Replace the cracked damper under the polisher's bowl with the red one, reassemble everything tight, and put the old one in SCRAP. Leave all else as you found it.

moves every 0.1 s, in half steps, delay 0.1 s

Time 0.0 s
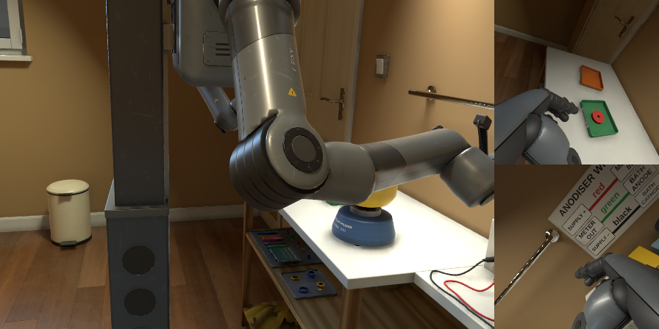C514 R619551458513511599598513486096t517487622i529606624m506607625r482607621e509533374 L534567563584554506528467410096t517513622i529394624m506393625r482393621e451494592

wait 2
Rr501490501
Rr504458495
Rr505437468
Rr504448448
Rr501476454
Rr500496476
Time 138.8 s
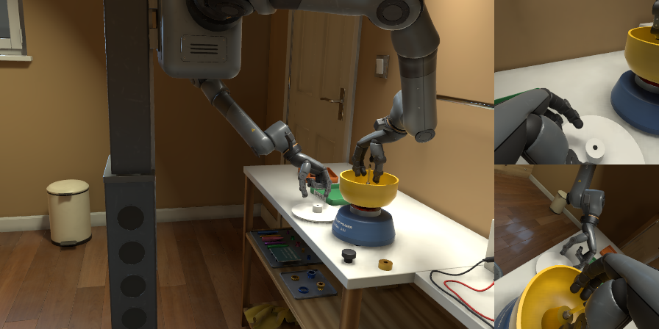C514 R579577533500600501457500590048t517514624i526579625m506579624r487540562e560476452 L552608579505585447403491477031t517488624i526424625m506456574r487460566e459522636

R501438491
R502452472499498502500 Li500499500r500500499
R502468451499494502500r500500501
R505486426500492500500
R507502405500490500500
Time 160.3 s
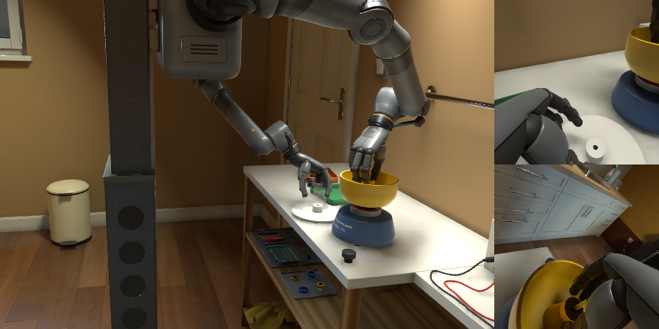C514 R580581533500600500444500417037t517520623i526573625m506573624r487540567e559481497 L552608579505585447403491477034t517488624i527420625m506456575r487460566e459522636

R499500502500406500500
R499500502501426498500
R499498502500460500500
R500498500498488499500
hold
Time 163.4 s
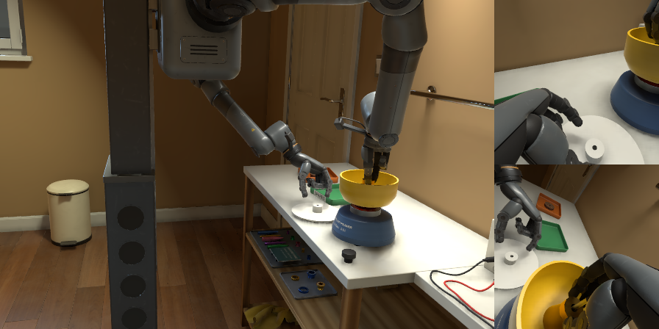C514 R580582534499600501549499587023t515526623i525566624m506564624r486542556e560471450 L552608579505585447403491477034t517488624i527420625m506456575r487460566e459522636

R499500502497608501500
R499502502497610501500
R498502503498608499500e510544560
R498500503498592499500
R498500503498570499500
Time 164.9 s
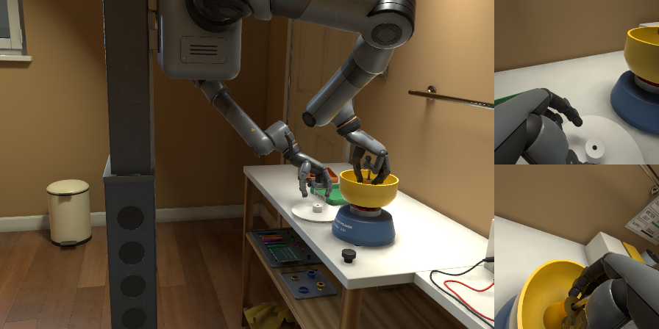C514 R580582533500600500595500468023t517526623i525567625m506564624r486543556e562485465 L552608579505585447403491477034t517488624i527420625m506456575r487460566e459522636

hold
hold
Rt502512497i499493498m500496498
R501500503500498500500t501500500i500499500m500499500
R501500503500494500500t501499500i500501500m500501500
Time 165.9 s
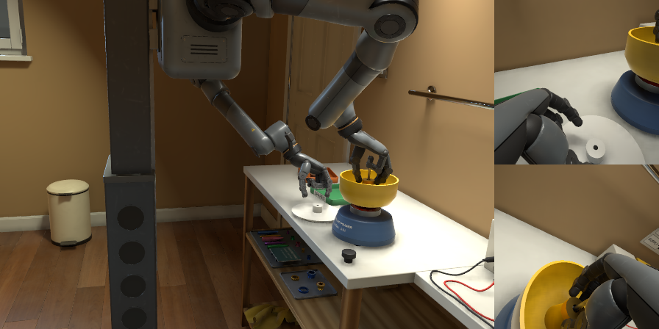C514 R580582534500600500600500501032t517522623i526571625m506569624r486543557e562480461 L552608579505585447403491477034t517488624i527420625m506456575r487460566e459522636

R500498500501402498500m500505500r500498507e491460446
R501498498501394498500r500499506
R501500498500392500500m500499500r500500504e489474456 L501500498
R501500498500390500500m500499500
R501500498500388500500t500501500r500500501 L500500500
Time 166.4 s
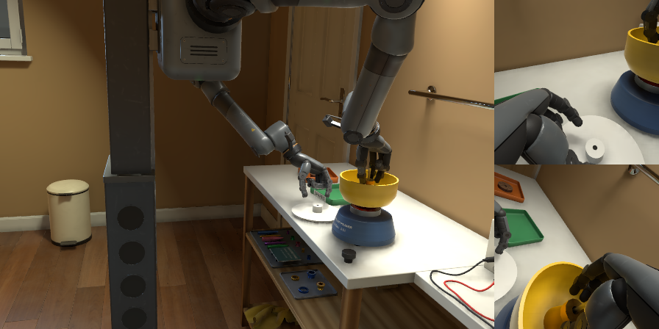C514 R580582535501600500563500578037t517520623i526573625m506573624r487540566e560473451 L552608579505585447403491477034t517488624i527420625m506456575r487460566e459522636

R501500498499390502500r500500501
R502500497499392502500
R501498498501390503500
R502500501501390503500 L499500502
R502500504500390500500
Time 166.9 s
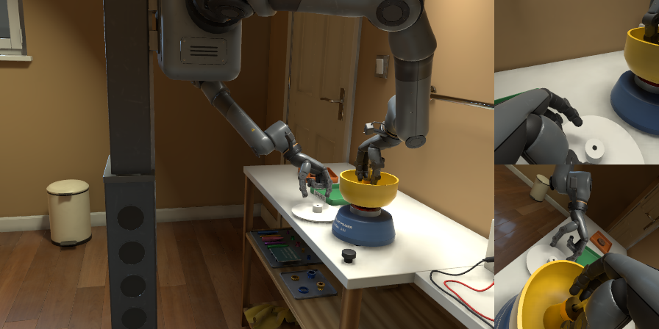C514 R580582534500600500455500589036t517521623i526573625m506573624r487540567e561479455 L552608579505585447403491477034t517488624i527420625m506456575r487460566e459522636

R499500504500390500500
R499498504500390500500
R499498502500392500500
R499498502498392499500
R501498503498390499500
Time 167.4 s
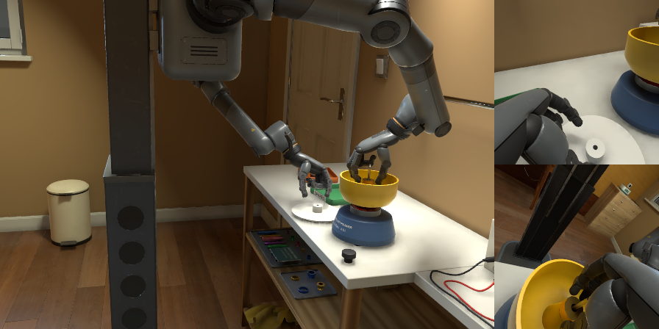C514 R580582534500600501401500517036t517521623i526573625m506573624r487540567e563484474 L552608579505585447403491477034t517488624i527420625m506456575r487460566e459522636

R501500503498390499500
R499500502498390499500
R499498502498390499500
R499498502498390499500
R499500502498392499500
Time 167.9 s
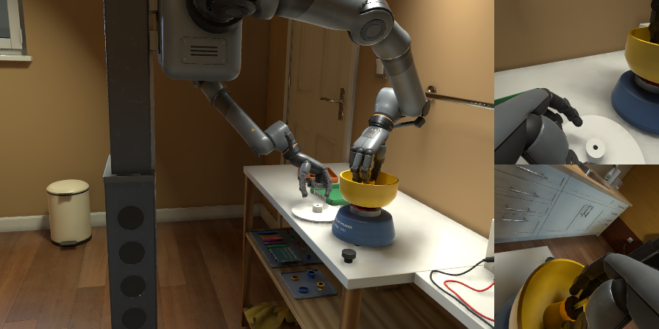C514 R580582534500600501444500417036t517521623i526573625m506573624r487540567e559481497 L552608579505585447403491477034t517488624i527420625m506456575r487460566e459522636

R499500502498408499500e495466518
R499498502500428500500e502480501
R501498503500460500500
R500500500500488500500
hold
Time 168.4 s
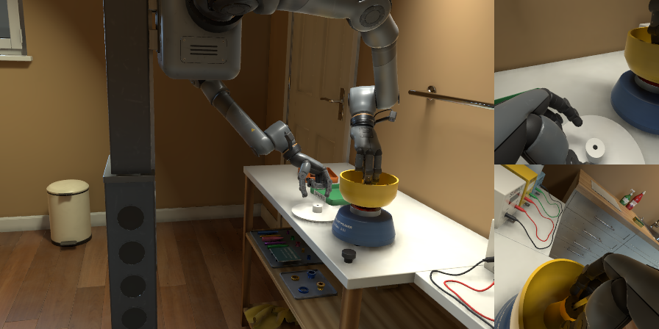C514 R580582534500600500495500400036t517521623i526573625m506573624r487540567e559476499 L552608579505585447403491477034t517488624i527420625m506456575r487460566e459522636

hold
hold
R500500500
Rt500505500i499495500m500495500
R500500500501500498500
R500500500501502498500i499495500m500495500
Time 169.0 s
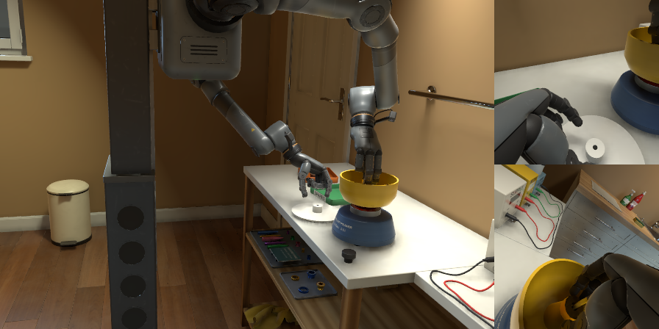C514 R580582534500600500495500400031t517523623i526570625m506571625r487540567e558476499 L552608579505585447403491477034t517488624i527420625m506456575r487460566e459522636

R500500500500506500500t500504500i500499500m500495500
R500500500500516500500t500499500i500498500m500499500
R500500500500530500500t501508498i500494498m500497498r500500499
R500502500500550500500t502516496i499490498m500493497r500500497
R500502500500570500500t502517495
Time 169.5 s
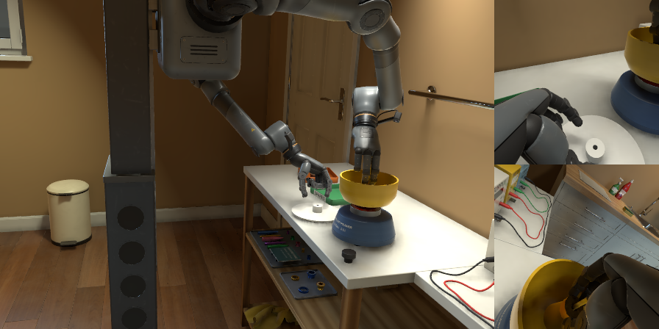C514 R580582534500600500478500403025t516526623i525568625m506567624r487540566e559478499 L552608579505585447403491477034t517488624i527420625m506456575r487460566e459522636

R500500500502588501500t502517496i499490498m500493498r500500497
R500500500502602501500t503519495i499489497m500492498r500500497
R498500499502608501500t503521494i499487496m500491497r500500497
R498500499502608501500t503523493i499486496m500490497r500500497
R500502500500610500500r500500497
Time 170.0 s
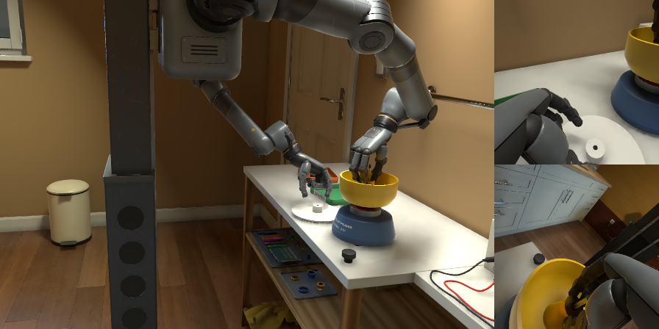C514 R580582534500600500410500457023t516527623i525567625m506565624r487540561e560488490 L552608579505585447403491477034t517488624i527420625m506456575r487460566e459522636

R499502502500610500500t504524492i499487496e510498417
R499500502502610501500r500501498
R499500502502612501500
R499500502503610499500
R497500501503610499500m500492496r500501498
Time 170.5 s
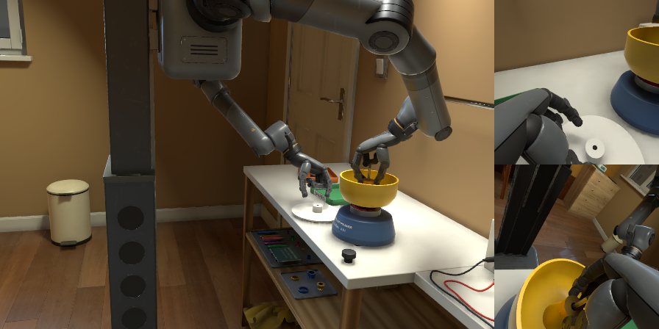C514 R580582534500600500425500566023t516526623i525567625m506564624r487541558e561487461 L552608579505585447403491477034t517488624i527420625m506456575r487460566e459522636

R499500502502610501500
R499500502500608500500
R498500503500610500500
R497500505503610499500
R497500508503610499500e519420547 Le500500500
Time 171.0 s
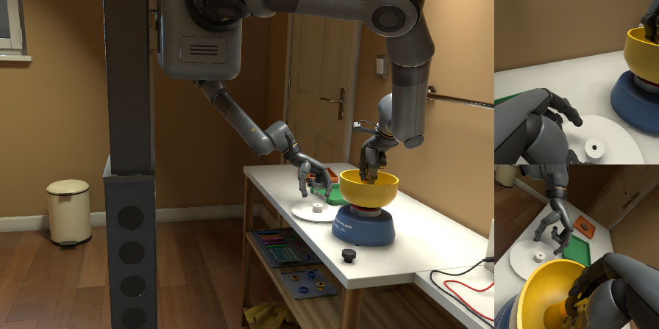C514 R580582534500600500520500598023t516526623i525567624m506565624r486542556e559476447 L552608579505585447403491477034t517488624i527420625m506456575r487460566e459522636

R499498509503608499500
R503498507501610498500i499490497m500492497r500501500e514478551
R502500504498610499500e504542512
R502500501496610499500e503568514
R500500500497608501500t507526492
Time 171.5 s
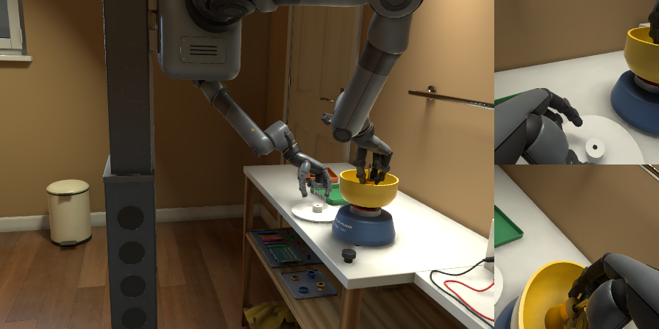C514 R580582534499600501591500541023t515526623i525566624m506565624r486543556e561472455 L552608579505585447403491477034t517488624i527420625m506456575r487460566e459522636

R501502503498598499500e505548552
R501500503498584499500
R499500502498556499500 L500500500
R501500503498526499500
R502500501
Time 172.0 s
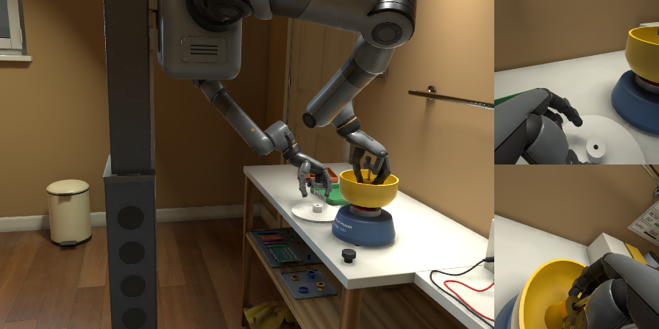C514 R580582534500600500595500468023t517527623i525567625m506566624r486543556e562485465 L552608579505585447403491477034t517488624i527420625m506456575r487460566e459522636

hold
hold
Rt502512497i499493498m500495498
R502500501500498500500t499500500i500499500m500499500
R502500501500494500500t500499500i500501500m500501500
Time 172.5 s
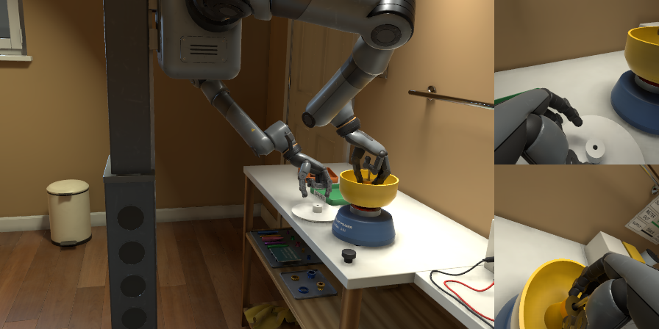C514 R580582534500600500595500468024t517526623i525567625m506566624r486543556e562485465 L552608579505585447403491477034t517488624i527420625m506456575r487460566e459522636

R500500500500488500500t500499500i500502500m500502500e502486497
R499500502500474500500t501499500i500503500m500503500
R501500503500456500500t500498500i500503500m500503500
R502500501500436500500t500496500i500504500m500505500r500498504e498472464
R500500500500416500500r500497506e496460456
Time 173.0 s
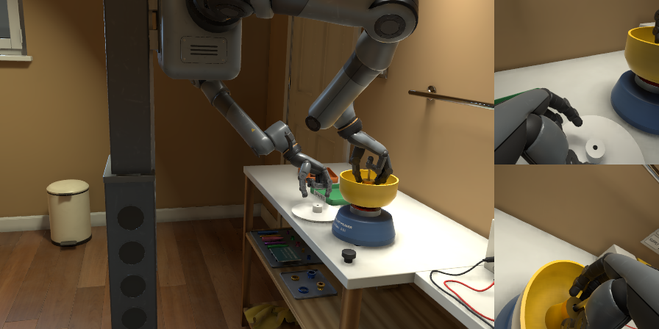C514 R580582534500600500600500494031t517523623i526571625m506569624r486543556e562482463 L552608579505585447403491477034t517488624i527420625m506456575r487460566e459522636

R500500500500402500500t500498500i500501500r500498507
R500498500500394500500r500499506e491466450
R500498500502390501500r500500504
R500500500502390501500r500500503
R501500498500390500500
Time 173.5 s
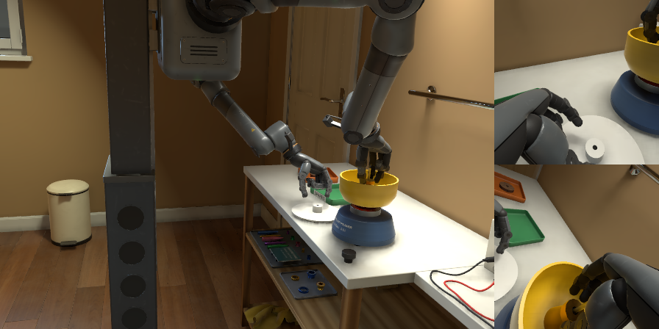C514 R580582534501600500562500578036t517520623i526573625m506573624r487540565e560473451 L552608579505585447403491477034t517488624i527420625m506456575r487460566e459522636

R501500498500390500500
R501500498499390502500
R500500500499392502500e509536533
R502500501499392502500
R500500500499390502500
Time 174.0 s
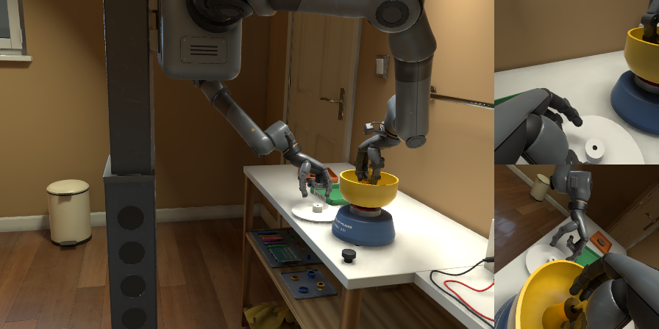C514 R580582534501600500464501593036t517520623i526573625m506573624r487540566e560478451 L552608579505585447403491477034t517488624i527420625m506456575r487460566e459522636

R501498503502390501500
R499500504500392500500
R498500503497390501500
R498498503497388501500e493512609
R498498503498390499500
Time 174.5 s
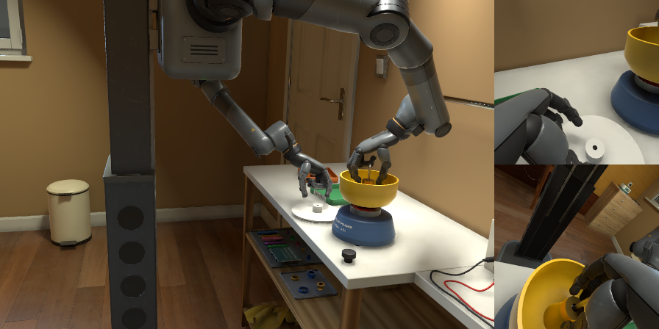C514 R580582534500600501400500506036t517520623i526573625m506573624r487540566e562486480 L552608579505585447403491477034t517488624i527420625m506456575r487460566e459522636

R499498504498392499500
R499500502498392499500
R499498502498388499500
R499498502498388499500
R499500502498394499500
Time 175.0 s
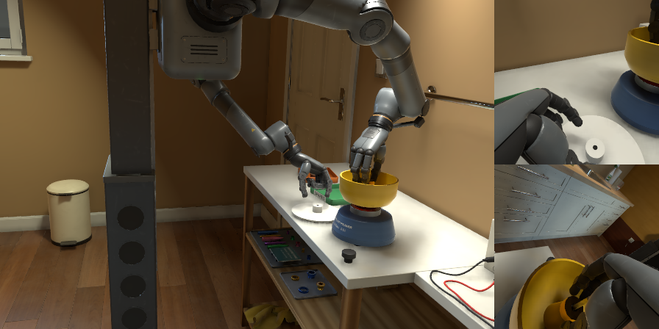C514 R580582534500600501436501423036t517520623i526573625m506573624r487540566e559483495 L552608579505585447403491477034t517488624i527420625m506456575r487460566e459522636

R499500502498408499500
R499500502500426500500
R497500501500458500500
hold
R500500500
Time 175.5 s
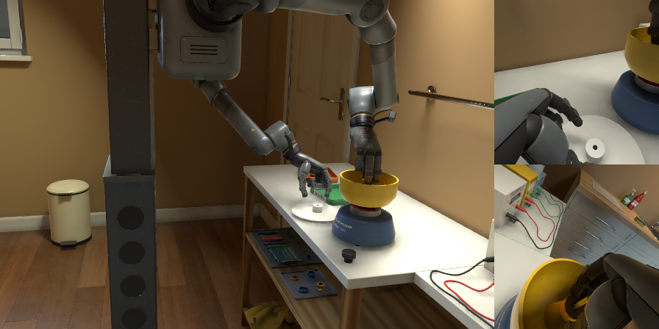C514 R580582534500600500496500400036t517520623i526573625m506573624r487540566e558474501 L552608579505585447403491477034t517488624i527420625m506456575r487460566e459522636

hold
hold
hold
R498500499
hold
hold
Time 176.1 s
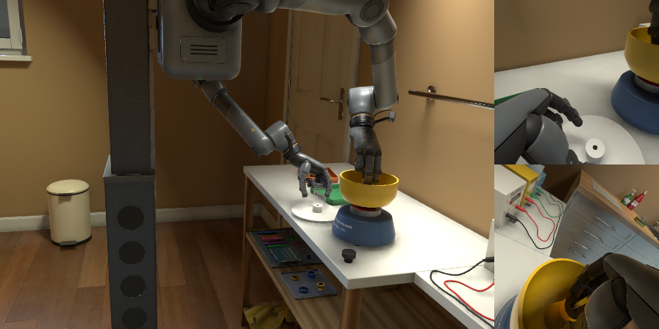C514 R580582534500600500495500400036t517520623i526573625m506573624r487540566e558474501 L552608579505585447403491477034t517488624i527420625m506456575r487460566e459522636

hold
R498498499t500505500i500495500m500496500
R498498499500502500500
R500500500500504500500i500495500m500496500
R501500498500510500500t500504500m500496500
R500500500499522502500t500499500i500499500m500496500
R500500500499538502500m500496501
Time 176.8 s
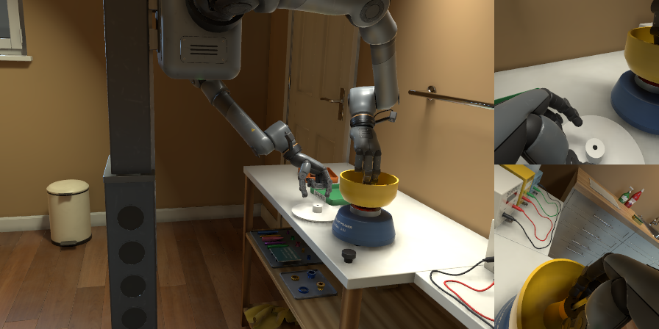C514 R580582534500600500491500400028t516524624i525569625m506568624r487540566e558474501 L552608579505585447403491477034t517488624i527420625m506456575r487460566e459522636

R500502500500560500500m500496501
R501502498500580500500t501501500i500499500m500501500
R501500498502594501500t501511498i500494499m500497498r500500499
R500500500502604501500t502520495i499490497m500492496r500500497
R501500498500608500500t503526492i499487496m500489495
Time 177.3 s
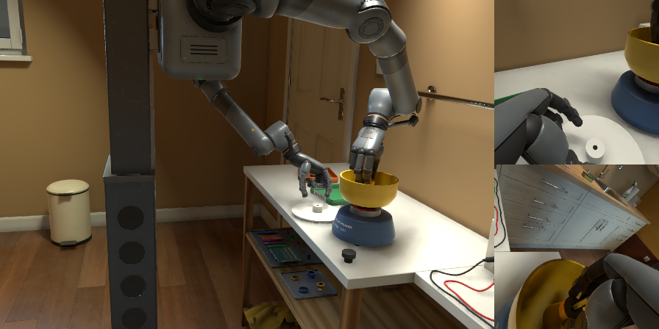C514 R580582534500600500435500424026t516524624i525568625m506566625r487540566e559483496 L552608579505585447403491477034t517488624i527420625m506456575r487460566e459522636

R501500498500610500500m500490496r500500497
R501500498500610500500i499487496m500490496r500500497
R499500497503608499500r500500497
R499500497503608499500r500500497
R499500497502608501500e500480398
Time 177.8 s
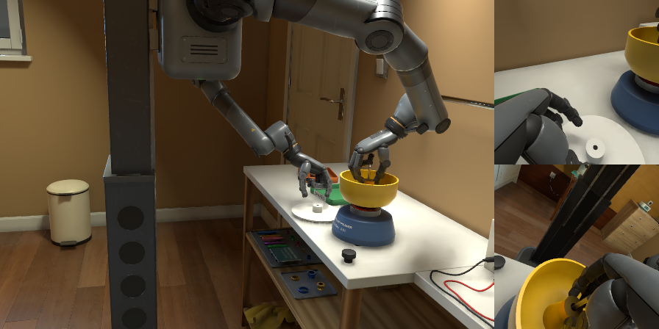C514 R580582534500600500402500517022t515526623i525566624m506564624r487540561e562487476 L552608579505585447403491477034t517488624i527420625m506456575r487460566e459522636

R499500497500610500500r500501497
R498500499500610500500
R498500499503610499500
R497498498503610499500t506524492r500501498
R496498499501608498500
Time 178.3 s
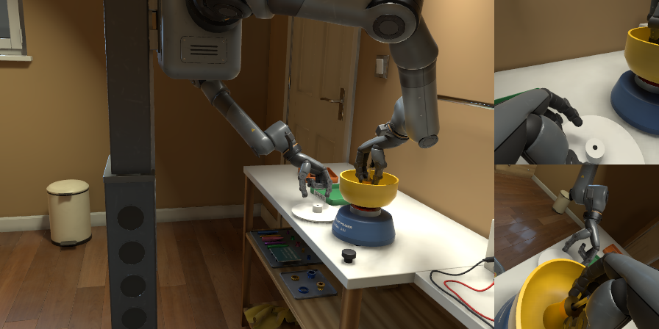C514 R580583534500600500465500594022t515526623i525567624m506564624r487541558e560482451 L552608579505585447403491477034t517488624i527420625m506456575r487460566e459522636

R496500502500606500500
R495498504502608501500
R497498505503608499500e512466542
R497498505501608498500e507510525
R496498502498608499500m500492497r500501500
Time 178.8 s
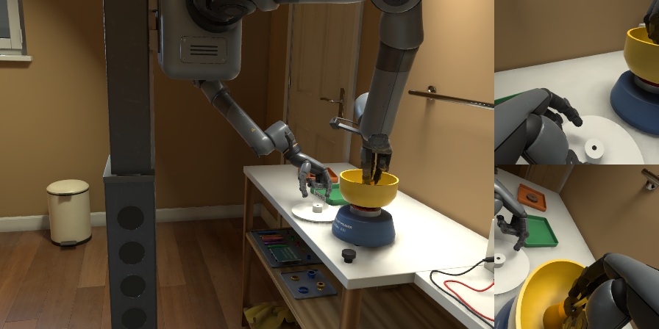C514 R581583534499600501563499578022t516525623i525566624m506562623r487542556e560470452 L552608579505585447403491477034t517488624i527420625m506456575r487460566e459522636

R494500501497610501500
R496500502497606501500e509544557
R495500504497592501500
R495500504498570499500e503532546
R497500505498540499500
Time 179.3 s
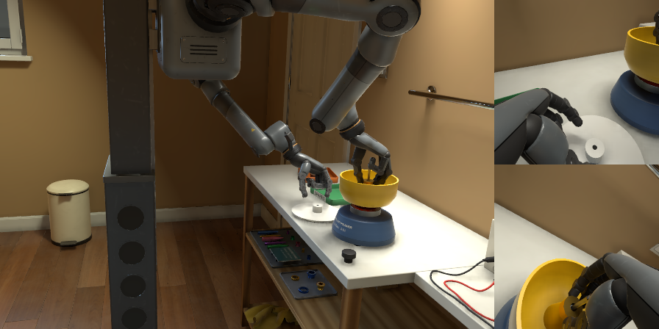C514 R580583533499600501600501491022t516526623i525566624m506563624r486543556e562480462 L552608579505585447403491477034t517488624i527420625m506456575r487460566e459522636

R498500503 L500500500
hold
hold
Rt504519495i499490497m500494497
R498498503500496500500t501506499i500497499m500498499
